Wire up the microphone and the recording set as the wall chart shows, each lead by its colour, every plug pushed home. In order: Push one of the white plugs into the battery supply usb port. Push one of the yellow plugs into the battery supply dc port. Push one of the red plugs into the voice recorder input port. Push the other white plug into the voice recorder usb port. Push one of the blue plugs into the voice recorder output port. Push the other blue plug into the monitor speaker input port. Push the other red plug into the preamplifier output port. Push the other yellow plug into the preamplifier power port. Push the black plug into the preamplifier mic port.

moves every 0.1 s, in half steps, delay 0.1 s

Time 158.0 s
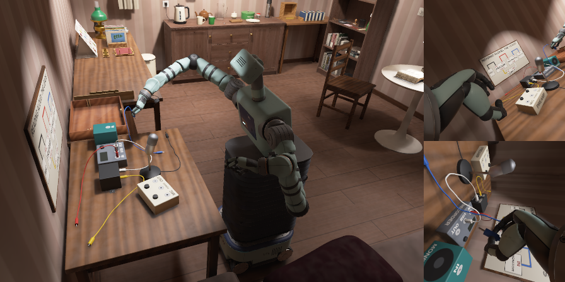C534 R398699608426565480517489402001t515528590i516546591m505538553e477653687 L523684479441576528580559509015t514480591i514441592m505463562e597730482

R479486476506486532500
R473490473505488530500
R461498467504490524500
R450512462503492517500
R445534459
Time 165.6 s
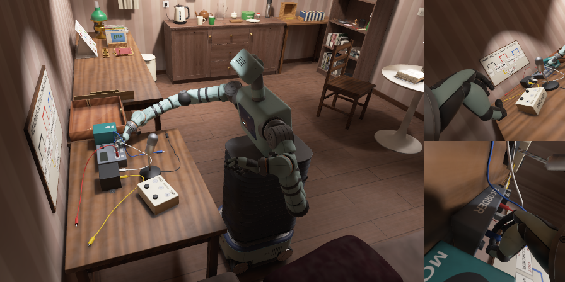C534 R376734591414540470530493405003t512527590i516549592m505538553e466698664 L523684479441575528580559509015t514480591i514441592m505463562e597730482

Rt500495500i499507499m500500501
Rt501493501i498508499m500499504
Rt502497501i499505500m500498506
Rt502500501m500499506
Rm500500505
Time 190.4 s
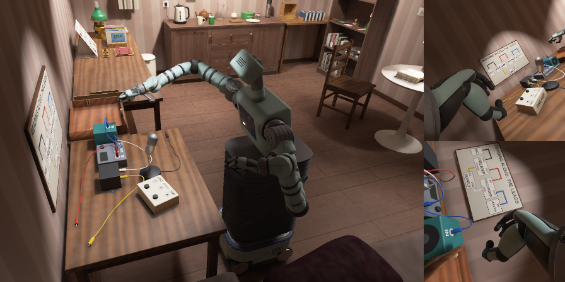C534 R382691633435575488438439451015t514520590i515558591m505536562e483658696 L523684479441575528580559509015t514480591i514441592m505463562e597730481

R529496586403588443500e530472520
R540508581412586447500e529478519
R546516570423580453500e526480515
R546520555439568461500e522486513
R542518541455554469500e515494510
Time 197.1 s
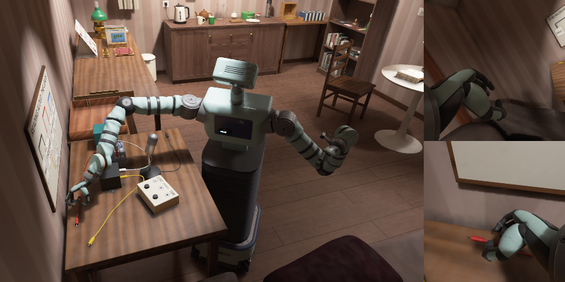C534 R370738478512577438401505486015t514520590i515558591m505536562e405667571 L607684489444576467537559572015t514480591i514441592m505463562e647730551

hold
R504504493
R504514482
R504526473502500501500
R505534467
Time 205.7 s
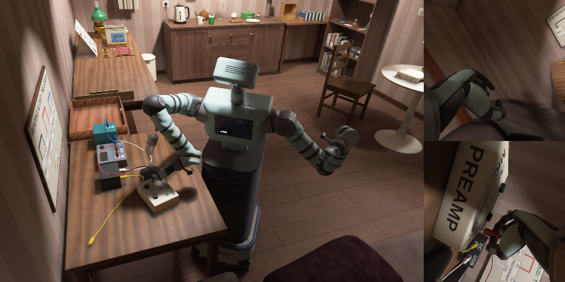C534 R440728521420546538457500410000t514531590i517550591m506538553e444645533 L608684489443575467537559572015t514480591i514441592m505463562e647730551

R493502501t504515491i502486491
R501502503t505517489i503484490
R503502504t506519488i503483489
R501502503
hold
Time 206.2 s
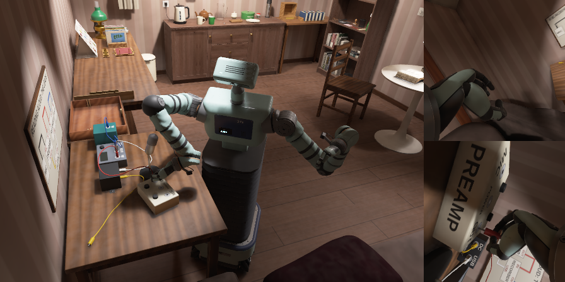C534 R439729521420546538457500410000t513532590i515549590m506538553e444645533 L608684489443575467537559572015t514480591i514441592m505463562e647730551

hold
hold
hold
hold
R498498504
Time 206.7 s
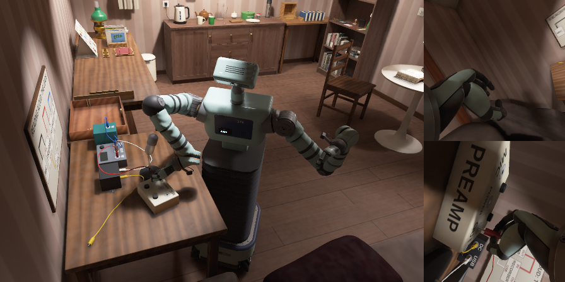C534 R439729521420546538457500410000t513532590i515549590m506538553e444646533 L607684489443575467537559572015t514480591i514441592m505463562e647730551

R498494504
R499492502
R502490501
R502492501t504515491i503486492m500500499
Rt502511494i502490495
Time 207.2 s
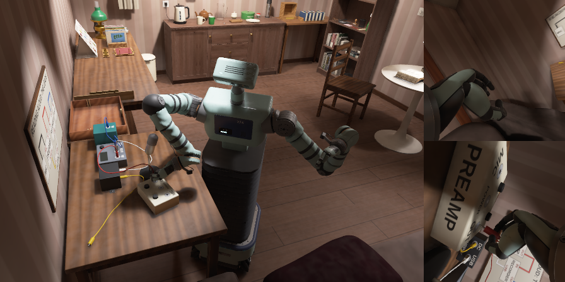C534 R440727521420546538457500410000t516532590i515549591m506538553e444644533 L607684489443575467537559572015t514480591i514441592m505463562e647730551

Rt501508496i501493497
hold
hold
hold
hold
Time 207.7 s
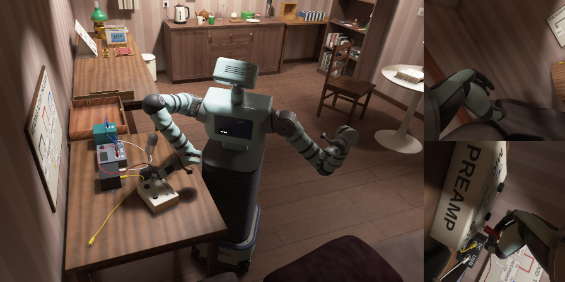C534 R440727521420546538457500410000t517531590i515550591m506538552e444644533 L607684489443575467537559572015t514480591i514441592m505463562e647730551

hold
R497496505504496504500
R498496508507492508500i502491495m500500501
R498496508506492510500
R498494508506492510500
Re499504497
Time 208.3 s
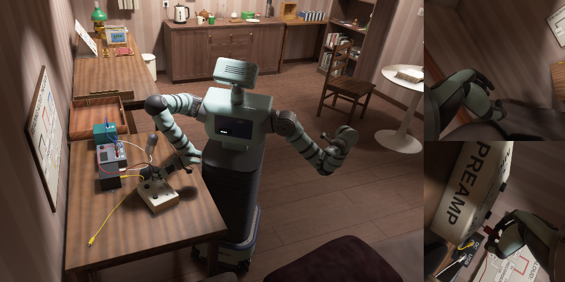C534 R439727522415539536461502408000t517531590i516550591m506538553e447644532 L607684489443575467537559572015t514480591i514441592m505463562e647730551

hold
hold
hold
hold
R498502504
R496504503
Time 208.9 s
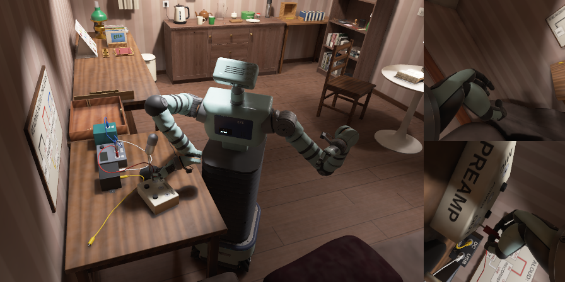C534 R439726522414538535463502407000t517531590i516550591m506538553e447645532 L607684489443575467537559572015t514480591i514441592m505463562e647730551

R497504501
R499506502
R499506502
R498506504t500509496i501490494
Rt500508497i501491495
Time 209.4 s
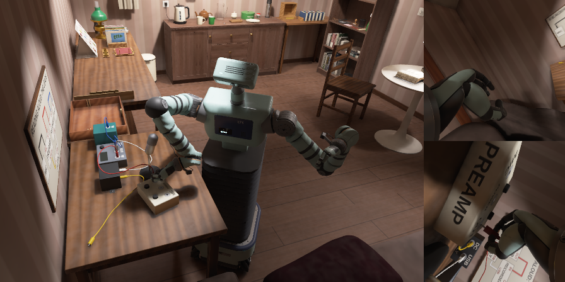C534 R439728522414538536462502407000t516531590i516550591m506538553e447646531 L608684489443575467537559572015t514480591i514441592m505463562e647730551

Rt501510495i502490494
R499500502t502512494i503488493
Rt502514492i503486491
Rt502516491i503485490
Rt503518489i504483488
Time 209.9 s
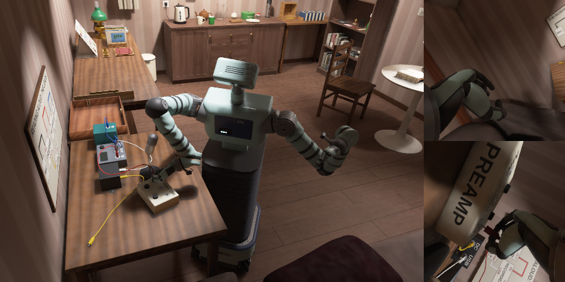C534 R439729522414538535462502407000t516531590i515550591m506538553e447647531 L607684489443575467537559572015t514480591i514441592m505463562e647730551

Ri504482488
hold
hold
R500500500
R503500499
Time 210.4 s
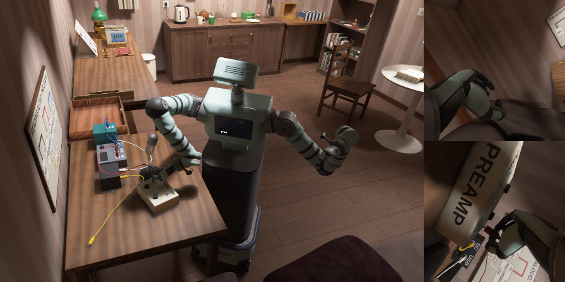C534 R439729522414538536462502407000t516532590i515550590m506538553e447647531 L607684489443575467537559572015t514480591i514441592m505463562e647730551

R502506501
R501514503
R499518502
R498520504
R497522505
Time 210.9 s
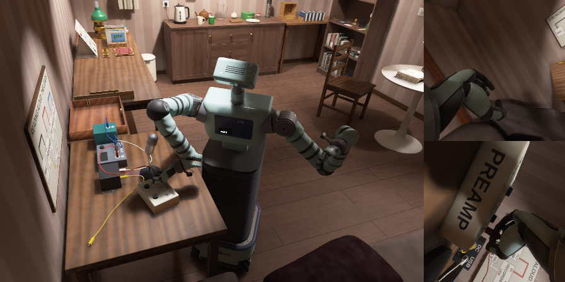C534 R440731522414538535463502407000t514532589i515550591m506538553e449649529 L608684489443575467537559572015t514480591i514441592m505463562e647730551

R500520504
R499518506t504518489i504482489
hold
hold
R496504503
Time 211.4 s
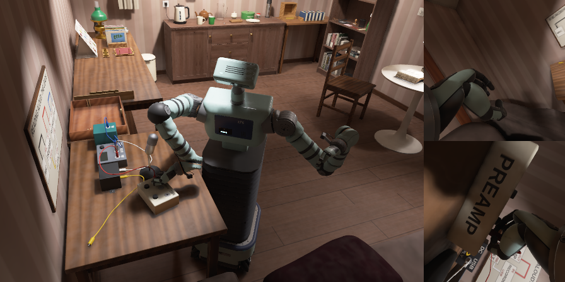C534 R440734522414538535463502407000t512533589i515550591m506538553e450651528 L608684489443575467537559572015t514480591i514441592m505463562e647730551

R496494503e489502504
R495484502
R495486502
hold
hold
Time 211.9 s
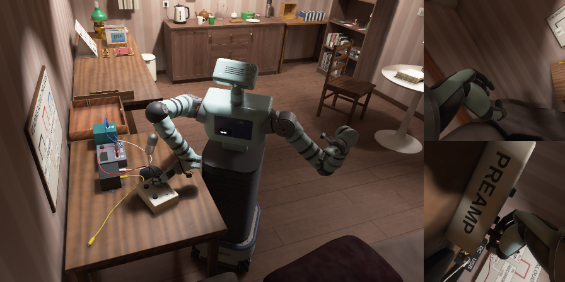C534 R439733521414538536463502407000t514532589i515550591m506538553e448650529 L607684489444576467537559572015t514480591i514441592m505463562e647730551

R503492504
hold
hold
R498498504
hold
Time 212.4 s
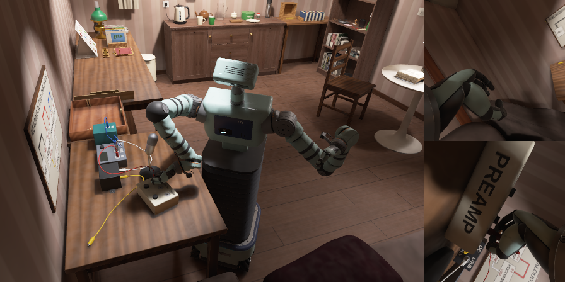C534 R439732522414537536463502407000t514532589i515550591m506538553e448650529 L607684489444575467537559572015t514480591i514441592m505463562e647730551

R501494503
R501494503
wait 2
Rt502514492i503485491
Rt500505498i501494498
Rt500499500i499500500
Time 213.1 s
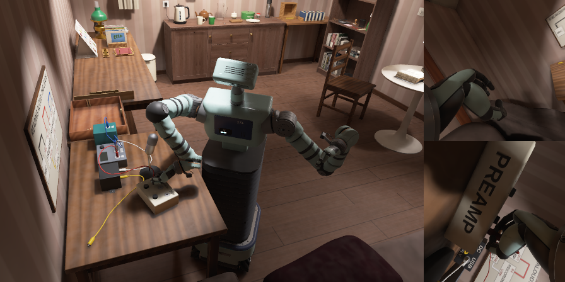C534 R439733522414537536463502407000t514532590i515550592m506538553e448650529 L607684489444575467537559572015t514480591i514441592m505463562e647730551

Rt500499500i500501500
Rt499498499i500501499
Rt499498500i500502499
Rt499495501i499504499m500499501
Rt500494501m500499504
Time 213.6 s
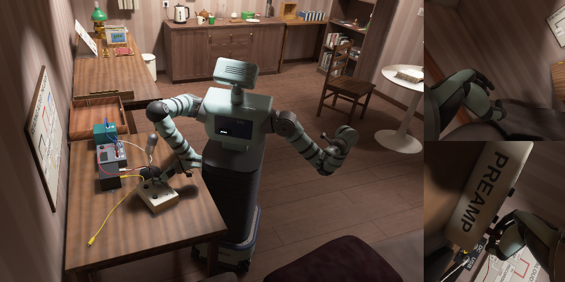C534 R439732522414537535463502407004t514529590i515553592m506538553e448650529 L607684489443575467537559572015t514480591i514441592m505463562e647730551

Rt500495500m500500505
Rm500500505
Rm500500505
Ri500499500
Rm500499503
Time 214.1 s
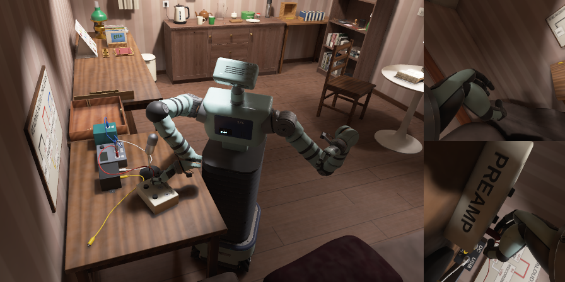C534 R439732522414538535463502407011t514524590i514556592m506537559e448650529 L607684489443575467537559572015t514480591i514441592m505463562e647730551

hold
R499498502
R504496500m499500502
R513492496
R525486490m500500501
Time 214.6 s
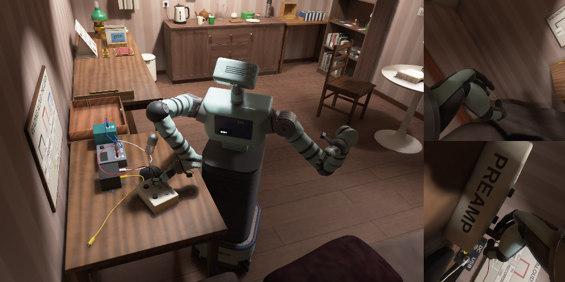C534 R440732521414538536462502407010t514523590i514556592m505536562e449650529 L607684489444575467537559572015t514480591i514441592m505463562e647730551

R535480488
R541464485m500500499
R541448485t500497500i500503500e525464508
R538436487e519456516
R532426489e513446524
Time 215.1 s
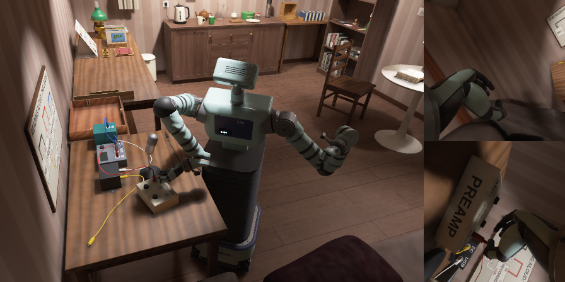C534 R451723517414538535463502407012t514522590i514557592m505536562e458640530 L608684489443575467537559572015t514480591i514441592m505463562e647730551

R523420489e507446530
R516426495e500452531
R511442496
R505462498
R500482500
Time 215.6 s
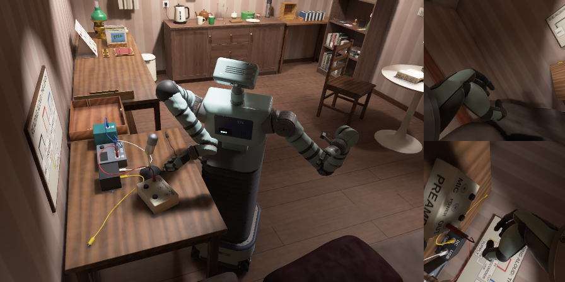C534 R456705515415538535463502407014t514521590i514559592m505536562e458629537 L607684489443575467537559571015t514480591i514441592m505463562e647730551

hold
R499496502
hold
R498496504 L500494504e504496504
R499484506e551460514 L499482506e535460547
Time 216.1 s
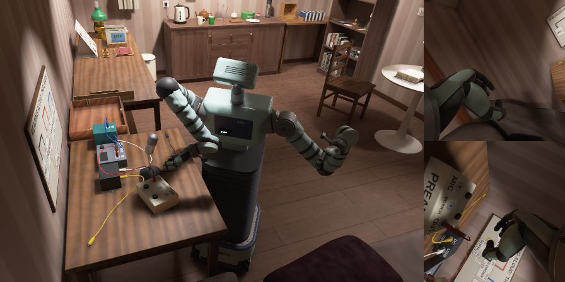C534 R457703514414538536463502407014t514521590i514559592m505536562e458628538 L607684489443575467537559572015t514480591i514441592m505463562e647730551

R499466506e606416535 L499466506498500499500e560416581
R504450506497498501500e618412541 L504454511497500501500e555394581
R502450505e608428539 L503450508e544394564
R498458499501500498500e594446531 L497458501e533404546
R496472496e565466517 L494472495e522422536
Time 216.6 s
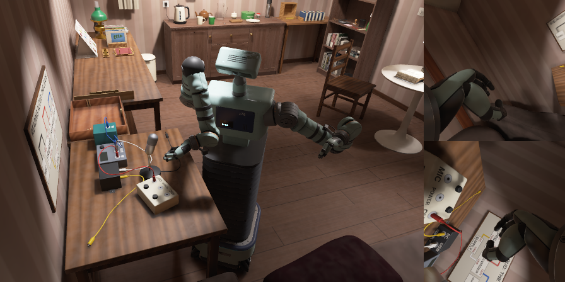C534 R457692515414536535463501407014t514521590i514559592m505536562e483609547 L608673490443575466537560571015t514480591i514441592m505463562e660708568

R496490496e526486502 L494488495e516446526
R496500498e504498497 L496498498501500498500
hold
hold
L500494504
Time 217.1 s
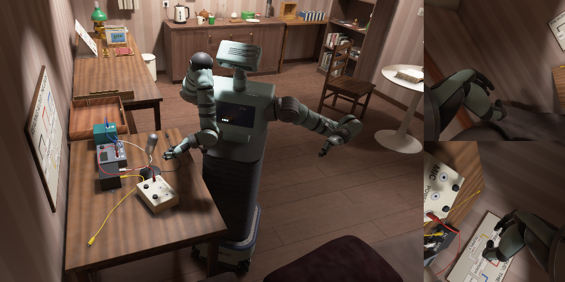C534 R456691514414537535463502407014t514521590i514559592m505536562e491605549 L607672489444576467537559571015t514480591i514441592m505463562e664695574

R500496504
B503505500
B508514500
B515525500
R507498495502500501500 B521535500
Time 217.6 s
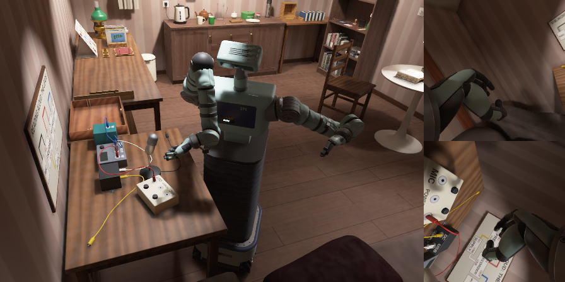C534 R459691512414538535463502407014t514521590i514559592m505536562e494605547 L610671487444576466538559571015t514480591i514441592m505463562e666696571

B526543500
B529549500
B530552501
B531552501
B530550500
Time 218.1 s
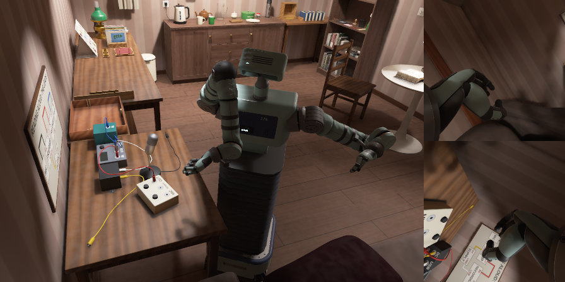C534 R481691489414537535463502407014t514521590i514559592m505536562e513605526 L632672464444576467537559572015t514480591i514441592m505463562e686696551

B526544500
L496494504500500500500 B522537500
B516528500
B510517500
hold
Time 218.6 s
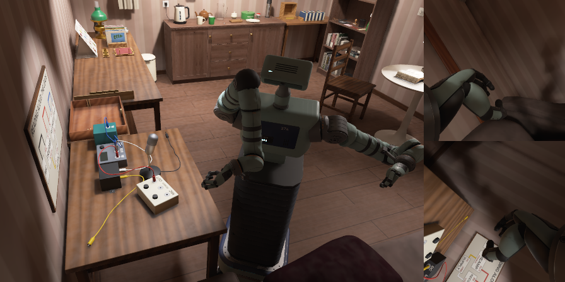C534 R499691471414537535463502407014t514521590i514559592m505536562e532605507 L650672446443576467537559572015t514480591i514441592m505463562e705695532

hold
hold
hold
hold
hold
